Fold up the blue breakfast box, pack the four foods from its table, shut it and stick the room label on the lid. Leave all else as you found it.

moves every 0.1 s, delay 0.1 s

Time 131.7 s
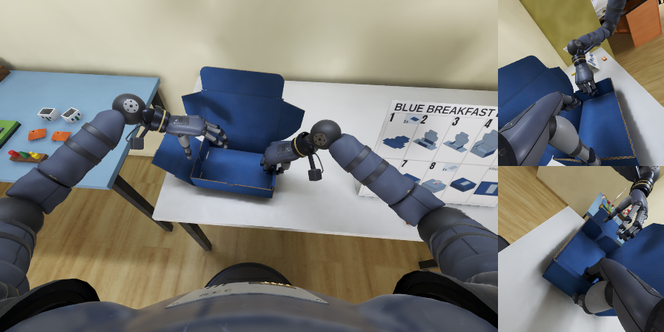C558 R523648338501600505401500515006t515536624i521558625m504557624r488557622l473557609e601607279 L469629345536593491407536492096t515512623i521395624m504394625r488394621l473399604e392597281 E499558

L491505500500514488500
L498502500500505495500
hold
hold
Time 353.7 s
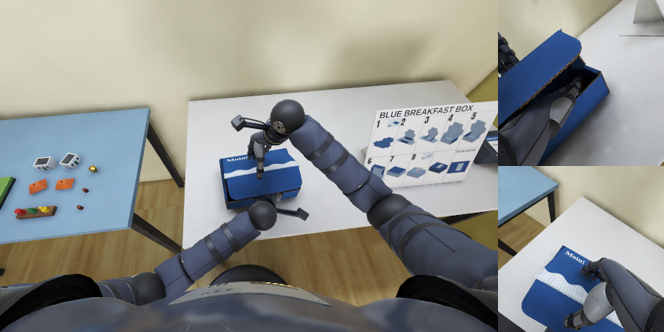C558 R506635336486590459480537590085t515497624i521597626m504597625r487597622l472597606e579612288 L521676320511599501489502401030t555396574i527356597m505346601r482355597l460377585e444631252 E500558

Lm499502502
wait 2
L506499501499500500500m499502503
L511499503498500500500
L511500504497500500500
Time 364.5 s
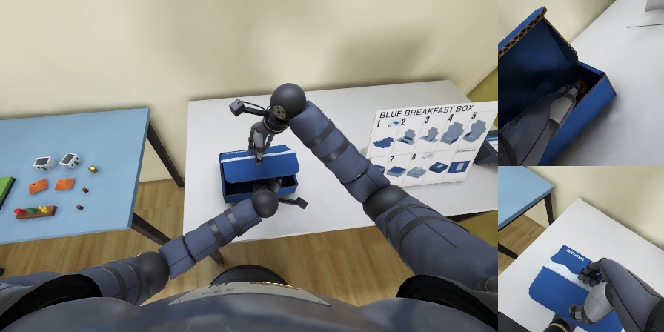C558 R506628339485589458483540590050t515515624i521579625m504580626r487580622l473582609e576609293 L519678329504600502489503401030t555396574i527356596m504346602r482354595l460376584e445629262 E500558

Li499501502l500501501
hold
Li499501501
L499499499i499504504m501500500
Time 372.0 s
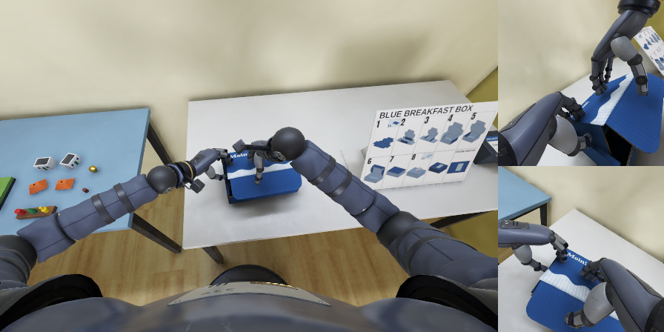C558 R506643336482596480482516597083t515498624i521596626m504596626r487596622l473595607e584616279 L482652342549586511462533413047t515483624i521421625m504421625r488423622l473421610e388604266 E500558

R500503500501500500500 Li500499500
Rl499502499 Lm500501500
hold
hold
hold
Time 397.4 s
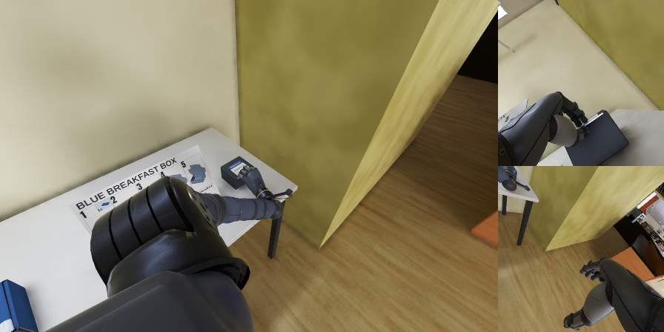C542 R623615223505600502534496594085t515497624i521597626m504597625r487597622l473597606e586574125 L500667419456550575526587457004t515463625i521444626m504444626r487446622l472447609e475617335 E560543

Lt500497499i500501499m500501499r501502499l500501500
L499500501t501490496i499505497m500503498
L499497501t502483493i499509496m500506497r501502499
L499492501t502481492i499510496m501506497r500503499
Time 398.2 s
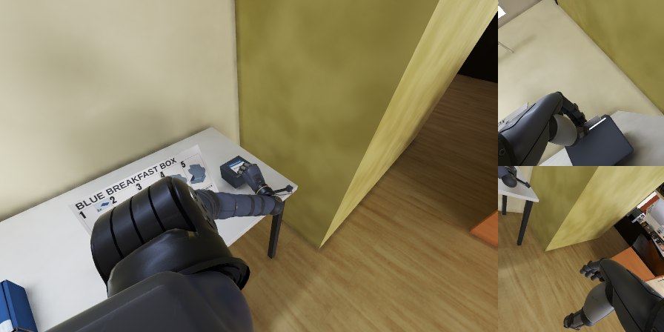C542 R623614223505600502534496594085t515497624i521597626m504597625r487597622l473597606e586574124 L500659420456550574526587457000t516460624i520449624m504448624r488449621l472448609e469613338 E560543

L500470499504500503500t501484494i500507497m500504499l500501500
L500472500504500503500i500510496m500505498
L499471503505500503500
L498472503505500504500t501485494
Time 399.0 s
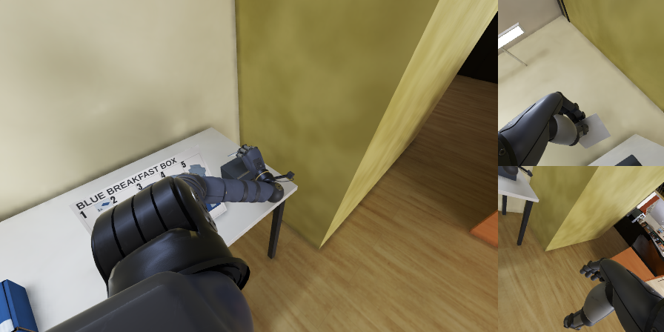C542 R623615223505600502534496594085t515497624i521597626m504597625r487597622l473597606e586574125 L499637422453538579519593467000t516459623i522448624m504448624r488449621l472449609e461606344 E560543

hold
hold
R496500503500501500500t500504500i500496500m500495500r500496500l500497501 L504499493500502500500
R492500506500502500500t500509500i500491500m500490500r500491500l500495502 L508497484500505499500
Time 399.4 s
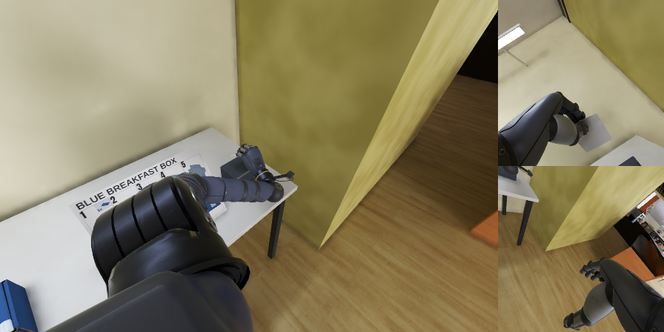C542 R622615224505600502535496594083t515498624i521596626m504596625r487596622l473595607e586575125 L500637420454538580519593467000t516459623i522448624m504448624r488449621l472449609e461606344 E560543

R490499507500502500500t500505500i500498500m500498500r500494500l499497501 L514496472499510499500
R490499507500502500500t500517500i500492500m500496500r500495500l499498501 L519495461499514499500e479504490
R490500507500502500500t500505500i500494500m500495500r500495500l499496500 L522494455499516498500e478512481
R490500507501503500500t500510500i500489500m500488501r500492500l500493500 L523494453499517498500e479515477
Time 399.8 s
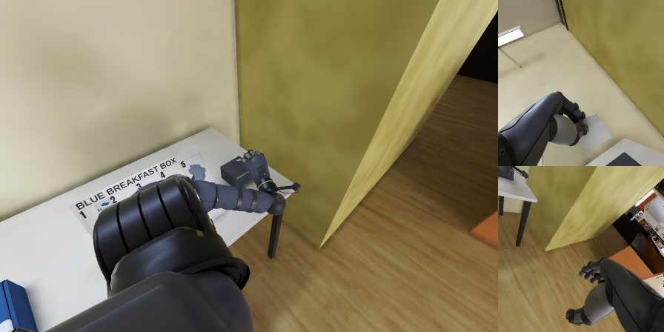C542 R618614227505600502538496592060t515512625i521586626m504588625r487588622l473588610e587577127 L508635405471540587514592462000t516459623i522448624m504448624r488449621l472449609e453608339 E560543

R491499507t500502500i500489500m500488501r500488500l500490500 L524493453499517499500e481515475
R491500507500502500500t500506500i500488500m500488500r500488500l500489500 L524493454499517498500e484515473
R490500508500502500500t500510500i500493500r500489500l500491500 L524493454500517498500t502485494i498510495m500506497e487510480
R491500507500502500500i500494500m500494500r500495500l500497500 L524494454500517498500e491503490
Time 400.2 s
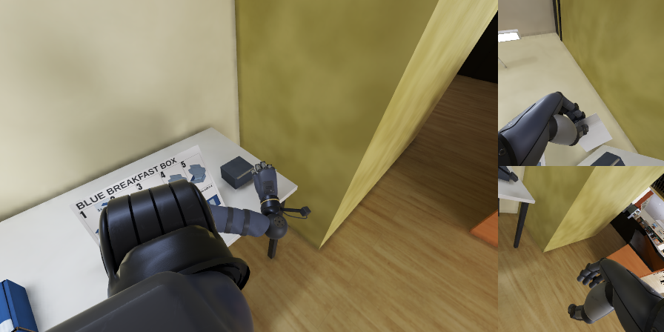C542 R614614230505600503541496591040t515518625i521573626m504574626r487573622l473574609e588580129 L520632384495542591506591458000t516459623i521448624m504448624r488449621l472449609e445614329 E560543

R495499505t500504499i500495499m500497499r500497500l500498500 L524494454499517498500
R499500501500501500500t501516495i500488497m500492498 L524494455499517499500
Rt500505499i500497499m500498499 L524494455499518499500
Rt501513497i500495499m500497499 L524494454499518498500e499502497
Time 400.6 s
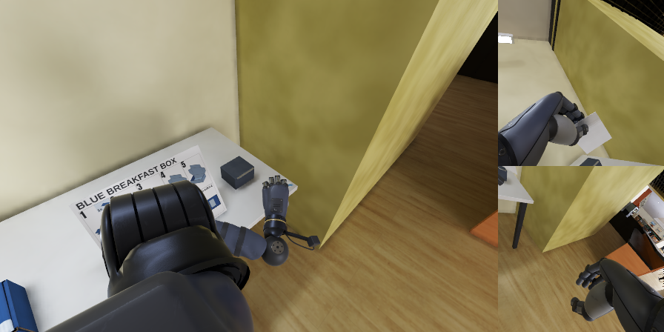C542 R613614231505600503543496590019t516532622i521563624m504567624r487570622l473572609e589582130 L531629363520544588497590456000t516459623i519448624m504449624r488449621l472449609e443615327 E560543

Rt499493502i500506501m500502501 L524495454499517498500e502504497
Ri500505501 L525494455498517498500e504505496
L525494456498518498500e504505496
L525494456499518498500e506506495
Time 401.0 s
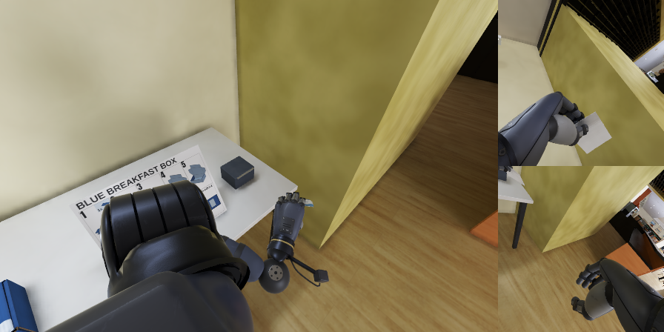C542 R613614231505600503543496590028t515526624i521569625m504569625r487570622l473572609e589581130 L543626343543545579488589456000t516459623i519448624m504449624r488449621l472449609e444617324 E560543

L525495455499518498500t502486495e508507495
L525494455499518498500e509508495
L525494456499518498500e511508495
L525495456498517498500e513508496
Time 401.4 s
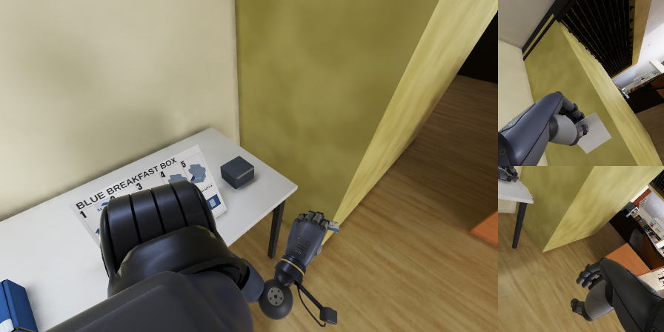C542 R613614231505600503543496590029t515525624i521569625m504569625r487570622l473572609e589581130 L556623320565544562478589459000t516459624i519448624m504449624r488449621l472449609e448620322 E560543

L525495457498517499500
R499500500 L523495461499516499500
L517496471499512499500
L511498481499508499500
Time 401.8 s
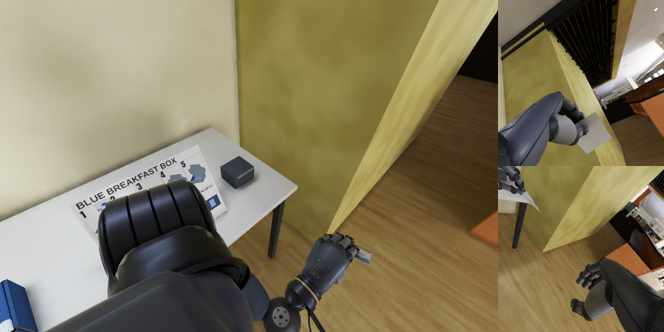C542 R612614231505600503543495590029t515525624i521569625m504569625r487570622l473572609e589581130 L564621305576544548472588462000t516459624i519448624m504449624r488449621l472449609e454624319 E560543

L505500491
L501500498500502500500
hold
hold
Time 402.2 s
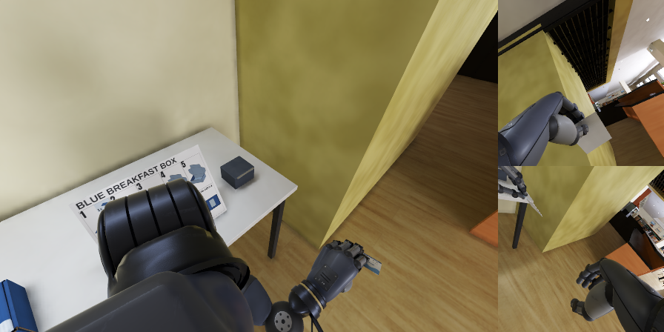C542 R612614231505600503543495590029t515525624i521569625m504569625r487570622l473572609e589581130 L565621302578544544471588463000t516459624i519448624m504449624r488449621l472449609e455624319 E560543

hold
Lt501486495i501511495 B495500500
B487500500
B477500500
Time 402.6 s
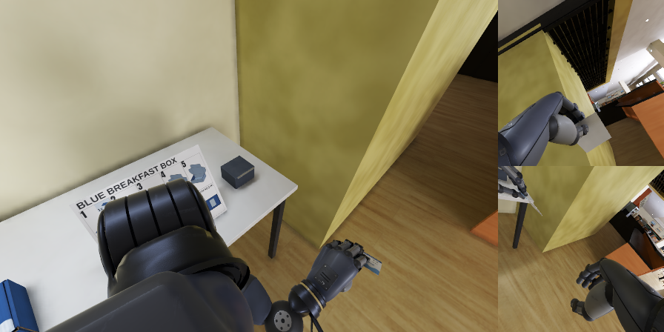C542 R612615231504600503543496590029t515525624i521569625m504569625r487570622l473572609e587581129 L565621302578545544471588463000t516459624i521449624m504449624r488449621l472449609e453624319 E560543

L497499498 B468500500
B460500500
B452500500
B446500500
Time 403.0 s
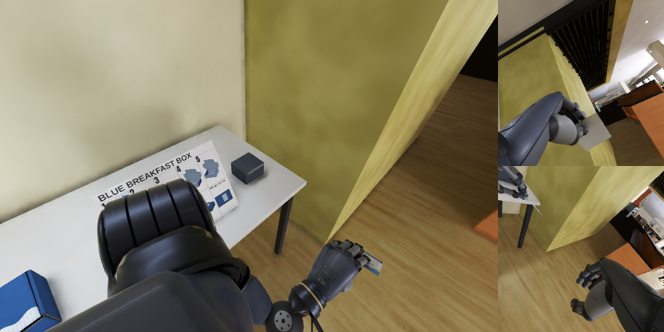C542 R612614231505600503543496590029t515525624i521569625m504569625r487570622l473572609e591581131 L565621302578544544471588463000t516459624i522449624m504449624r488449621l472449609e457624321 E560543

B441500500
B437500500
B434500500
B432500500
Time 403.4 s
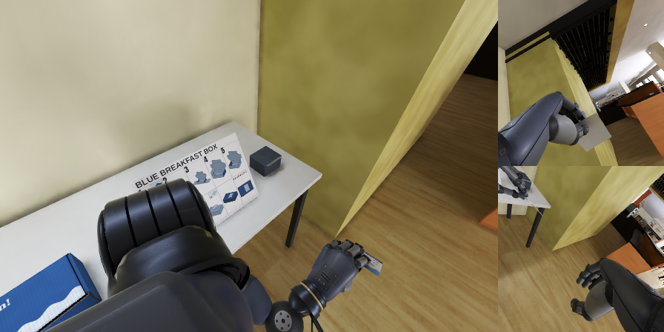C542 R612614231505600503543496590029t515525624i521569625m504569625r487570622l473572609e589581130 L565621302578544545471588463000t516459624i522449624m504449624r488449621l472449609e455624319 E560543

B432500500
B434500500
Lt500486495i498512495m501505497 B437500500
B441500500
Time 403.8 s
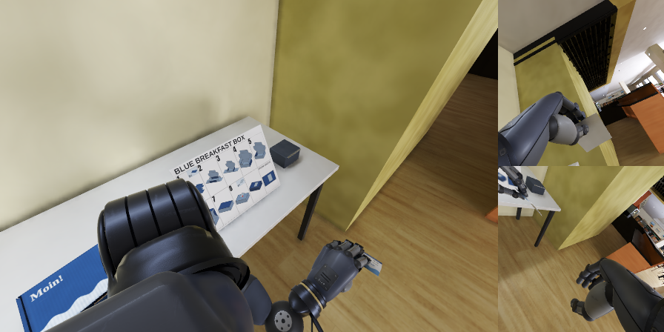C542 R613614231505600503543495590029t515525624i521569625m504569625r487570622l473572609e589581130 L566621302578544545471588463000t516459624i521449624m504449624r488449621l472449609e455624320 E560543

B446500500
B452500500
B459500500
B468500500
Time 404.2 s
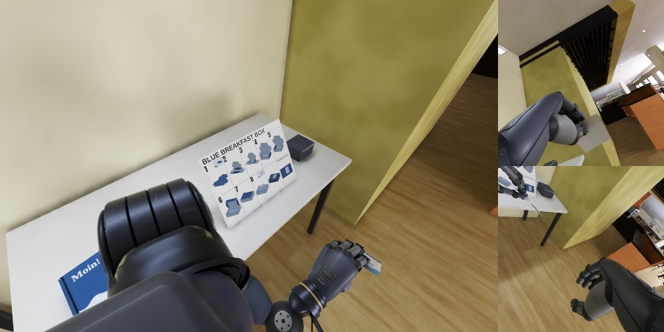C542 R613614231505600503543495590029t515525624i521569625m504569625r487570622l473572609e589581130 L566621302578544545471588463000t516460624i520449624m504449624r488449621l472449609e455624320 E560543

B477500500
R503501502 B486500500
hold
B500500503
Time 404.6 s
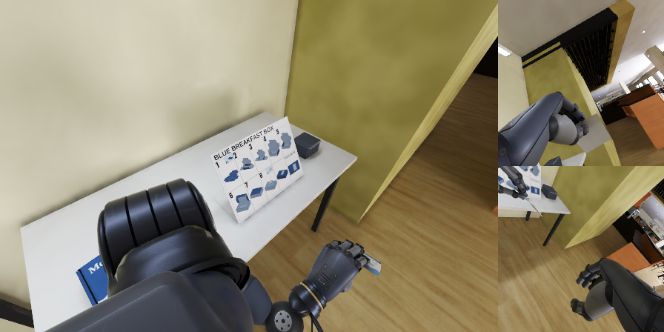C542 R613614232505600503543495590029t515525624i521569625m504569625r487570622l473572609e589582130 L566621302578544545471588463000t516460624i520449624m504449624r488449621l472449609e455624320 E560543

B501500509
B501500516
B502500522
B502500528
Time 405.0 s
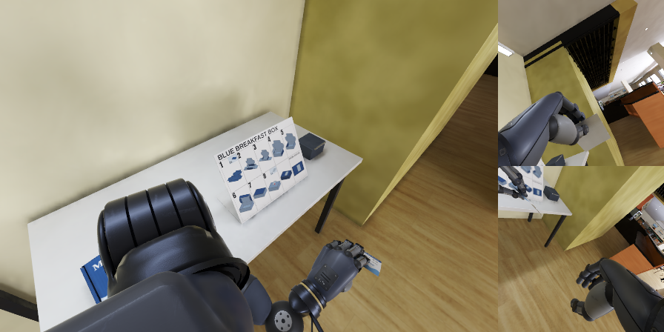C542 R613614232505600503543495590029t515525624i521569625m504569625r487570622l473572609e589582130 L565621302578544545471588463000t516460624i520449624m504449624r488449621l472449609e455624320 E560543

R500500501 L500500501 B502500533
L500500501 B503500539
R500500501 B504500544
B504500549
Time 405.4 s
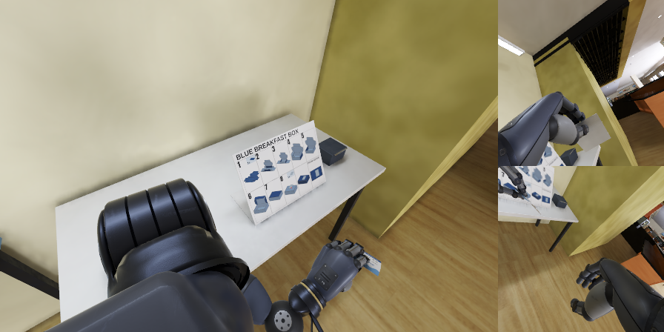C542 R612614232505600503543495590029t515525624i521569625m504569625r487570622l473572609e589582130 L565621303578544545471588463000t516460624i520449624m504449624r488449621l472449609e454624320 E560543

B504500554
L499500501 B504500559
B505500563
B506500566
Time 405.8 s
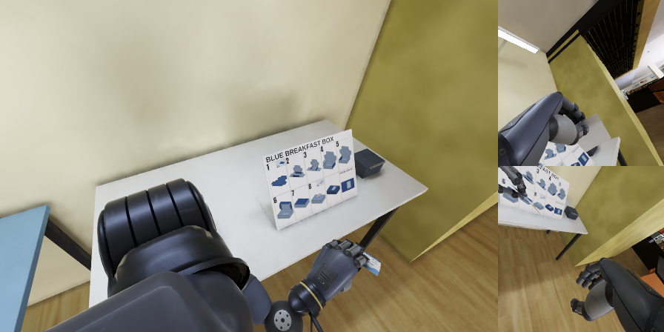C542 R613614232505600503543495590029t515525624i521569625m504569625r487570622l473572609e589582130 L565621303578544545471588463000t516460624i520449624m504449624r488449621l472449609e454624320 E560543

R500500501500499500500 B506500570
B505500573
B506500576
B506500579
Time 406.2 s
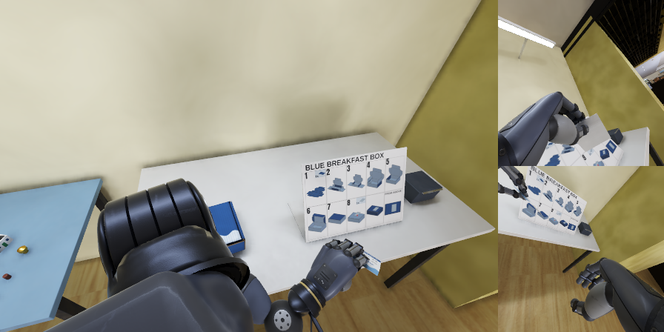C542 R612614232505600503542495591029t515525624i521569625m504569625r487570622l473572609e589582130 L565621303578544544471588463000t516460624i520449624m504449624r488449621l472449609e454624320 E560543

L499500500500499500500 B506501581
B506501582
L500500500 B507501583
B507501584
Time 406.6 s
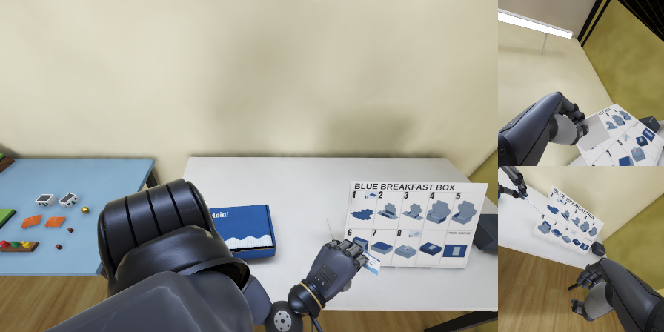C542 R612614232505600503542496591029t515525624i521569625m504569625r487570622l473572609e589582130 L565621303577544545471588463000t516460624i520449624m504449624r488449621l472449609e454624319 E560543

B507501584
B506501583
B506501582
B506501582
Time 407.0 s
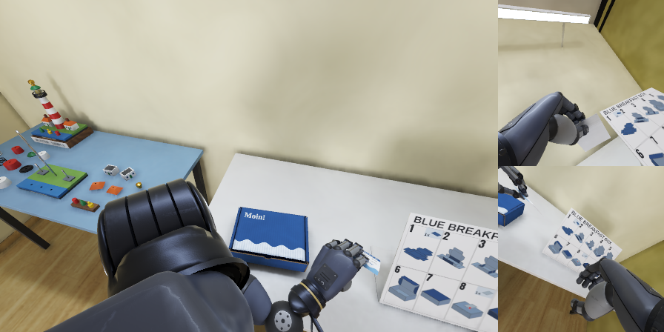C542 R613614232505600503542496591029t515525624i521569625m504569625r487570622l473572609e586582127 L565621303578544545471588463000t516460624i520449624m504449624r488449621l472449609e457624320 E560543

B507501580
B506501578
B506500575
B506500572
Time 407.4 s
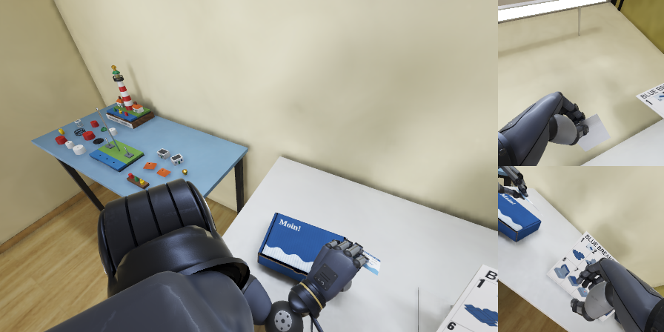C542 R612614232505600503542496591029t515525624i521569625m504569625r487570622l473572609e586582127 L565621303578544545471588463000t515460624i520449624m504449624r488449621l472449609e457624320 E560543

Lt502486495i499512494 B505500569
B505500566
B505500562
B504500557
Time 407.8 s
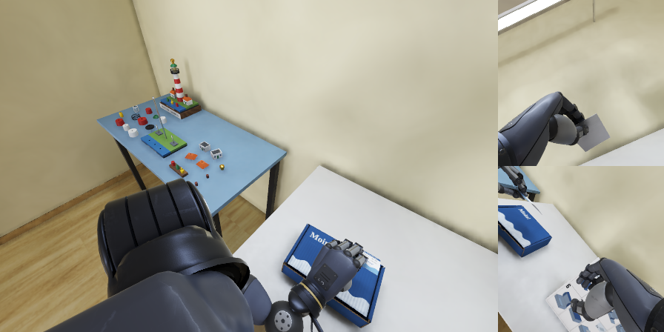C542 R612614232505600503542496591029t515525624i521569625m504569625r487570622l473572609e587582128 L565621303578544545471588463000t515460624i518450624m504449623r488449621l472449609e456624320 E560543

Li501511495m500504498 B504500552
B504500547
B503500543
R500500499 B503500537
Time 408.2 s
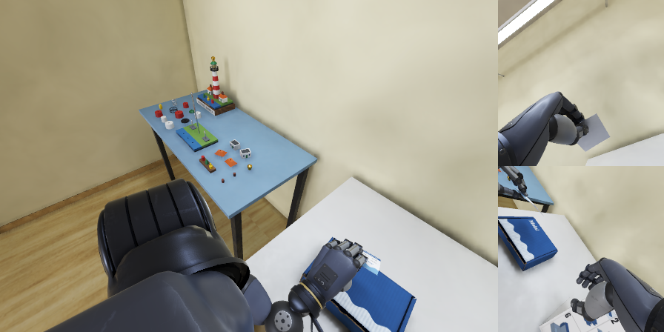C542 R612614232505600503542496591029t515525624i521569625m504569625r487570622l473572609e589582130 L565621303578544545471588463000t515460624i518450624m504449623r488449621l472449609e454624319 E560543

L500500499 B502500532
B502500526
B502500520
R500500499500501500500 B501500513
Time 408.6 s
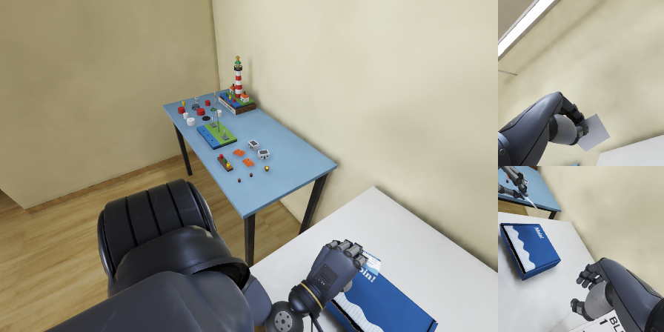C542 R613614232505600503542496591029t515525624i521569625m504569625r487570622l473572609e589582130 L565621302578544545471588463000t515460624i518450624m504449623r488449621l472449609e455624319 E560543

L501500500500501500500 B500500508
hold
hold
hold
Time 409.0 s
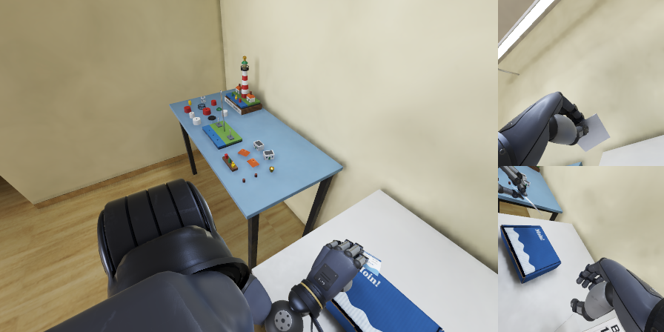C542 R613614231505600503543496590029t515525624i521569625m504569625r487570622l473572609e589582130 L565621302578544544471588463000t515460624i518450624m504449623r488449621l472449609e454624319 E560543

hold
E495501
E476506
E446514
E413523
Lt501485494m501503498 E384531
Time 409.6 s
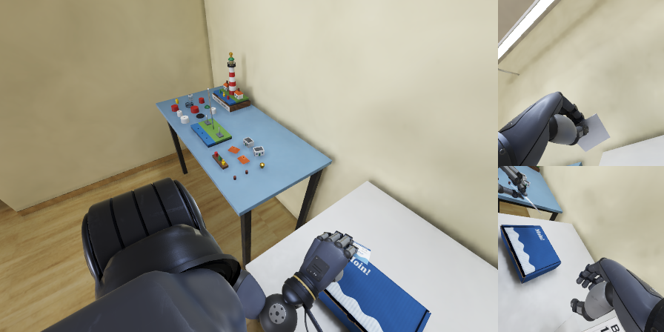C544 R611613247504600503530496595029t515525624i521569625m504569625r487570622l473572609e602581143 L555620311571544555476588460000t515460624i518450624m504449623r488449621l472449609e443623313 E552545

E366535
E361536
E371534
E393528
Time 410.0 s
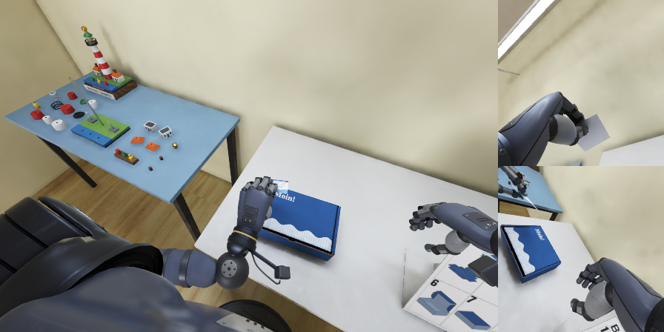C554 R580610312501600505467496594029t515525624i521569625m504569625r487570622l473572609e634578224 L496617330524544586505588453000t515460624i518450624m505449623r488449621l472449609e406620264 E515554

E425520
hold
hold
hold
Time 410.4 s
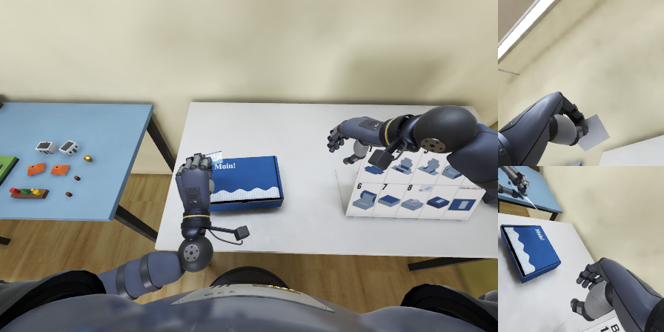C558 R558609331500600505445496583029t515525624i521569625m504569625r487570622l473572609e632577258 L473616327502544590516588456000t515460624i518450624m505449623r488449621l472449609e401619240 E501558

hold
hold
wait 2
R492508504499496500500t501502500r500498500l500498500 L507506502501501501500
R484517509498492501500t501510498i500496499m500498499r500495500l500495500 L515513505501502502500
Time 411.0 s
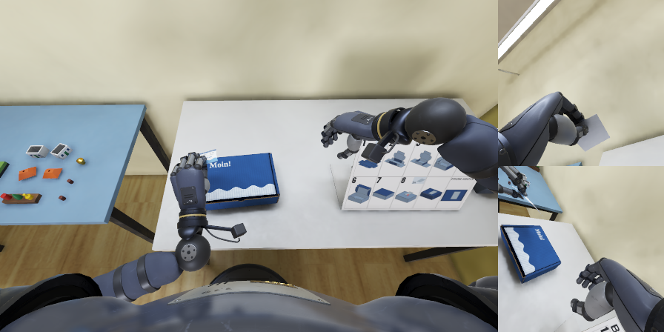C558 R556610332500600505443496582029t515525624i521569625m504569625r487570622l473572609e631578261 L472616327501544590517589457000t515460624i518450624m505449623r488449621l472449609e402620240 E500558

R477524514497489501500t500504500i500497500m500496500 L523519510501503504500
R474528516496488501500t500502501i500497501r500494500l500495500 L529524512502503505500
R472530516496487502500t500500501i500498501m500496501l500496500 L532527512503504505500
R472530516497486502500t500502500i500496500m500496500r500494500l500495500 L532527511503504505500
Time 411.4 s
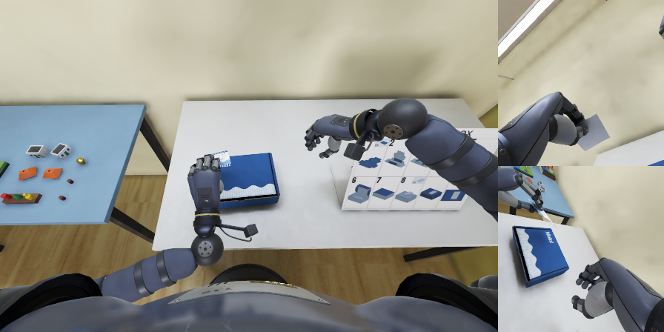C558 R546621337498600499430499571021t515530624i521566625m504565625r487563622l473566610e622589271 L483626331502541591509591459000t515460624i518450624m505449623r488449621l472449609e411625244 E500558

R472530515497486501500t500504500i500495500m500495500r500496500l500495500 L531526510502504505500
R472529515496487501500i500495500m500495500r500495500l500494500 L529524510502504505500
R472529516496487502500t500503500i500495500m500495500 L522518508501503504500
R473528516497487502500t500504500i500495500m500495500r500494500l500494500 L513511505500502502500
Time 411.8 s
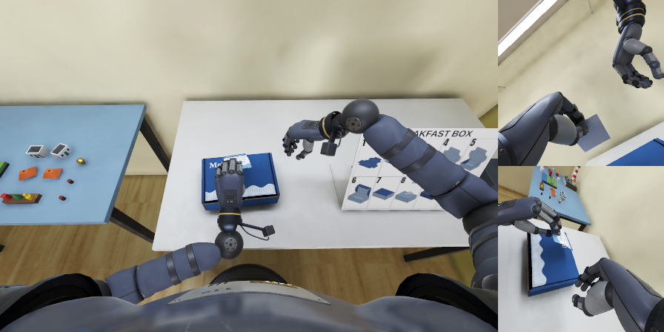C558 R533634344497600493416501555011t515534624i521560625m504559625r487558622l473559610e609597281 L496636335504538593500593462000t515460624i518450624m505449623r488449621l472449609e422628249 E500558

R479522511498490501500t500504500i500495500m500495500r500494500l500494500 L506505502500501501500
R486513507499494501500t500504500i500495500m500495500
R494506503t500504500i500494500m500495500 Lt502486495i501512494m500503499
Rt500504500
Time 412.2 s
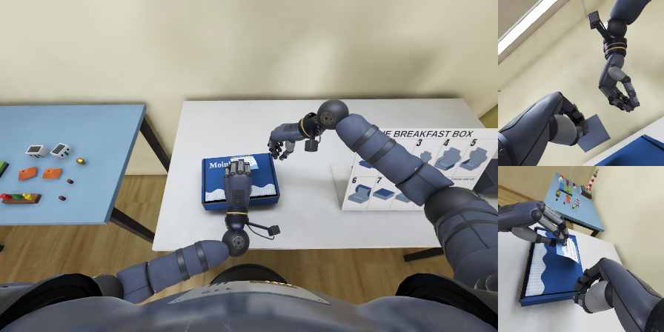C558 R525643349496599489410501543000t515538624i521554626m504553626r487551622l473553610e602600286 L499638336505538593498593462000t515460624i518450624m505449623r488449621l472449609e423628250 E500558

R501500500500500500500t500504500
Rt501510497i499493498m500497499
Rt502520492i499488495m500495497
Rt503527487i498484493m500493496
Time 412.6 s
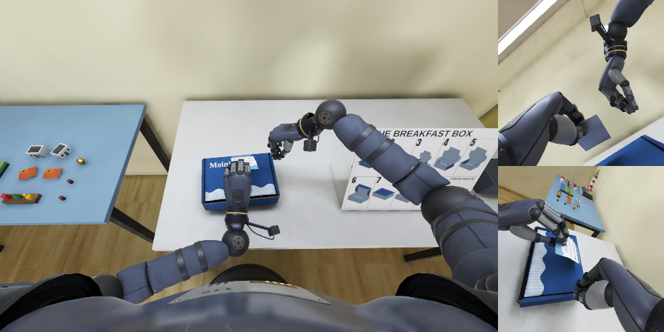C558 R525643349496599489410501543000t515542624i521551626m504550625r487551622l473553610e601600287 L499638336505538592498593462000t515460624i518450623m504449624r488449621l472449609e423628250 E500558

Rt505533482i498481490m501492495
Rt505532481i495481490m501491495
Rt505526484i495485492m501491495
Rt506528481i497481490m501489494 L500501500
